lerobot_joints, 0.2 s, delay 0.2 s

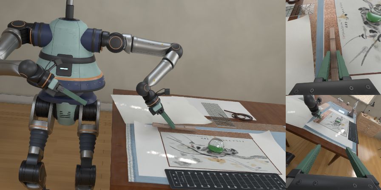R joints 70 13 -64 70 -70 61 -71, 500 116 198, -9 86 -50, 93 25 25, 80. L joints 10 90 -48 126 34 -92 -39, 258 534 30, 1 69 -72, 100 0 1, 18. Torso joints 279. Camera 1787 207 669, -94 10 -31, 7 99 12
{"right_j1.pos": 69.5, "right_j2.pos": 13.3, "right_j3.pos": -63.9, "right_j4.pos": 70.3, "right_j5.pos": -70.3, "right_j6.pos": 61.3, "right_j7.pos": -71.4, "right_grip.pos": 100, "left_j1.pos": 10.3, "left_j2.pos": 90.3, "left_j3.pos": -48.5, "left_j4.pos": 126.1, "left_j5.pos": 34.3, "left_j6.pos": -92.3, "left_j7.pos": -39.2, "left_grip.pos": 22, "t1.pos": 279.3}

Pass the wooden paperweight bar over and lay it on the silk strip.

{"right_j1.pos": 69.5, "right_j2.pos": 13.3, "right_j3.pos": -63.9, "right_j4.pos": 70.3, "right_j5.pos": -70.3, "right_j6.pos": 61.3, "right_j7.pos": -71.4, "right_grip.pos": 100, "left_j1.pos": 9.7, "left_j2.pos": 88.8, "left_j3.pos": -49.0, "left_j4.pos": 124.9, "left_j5.pos": 32.9, "left_j6.pos": -92.1, "left_j7.pos": -39.1, "left_grip.pos": 0, "t1.pos": 279.3}
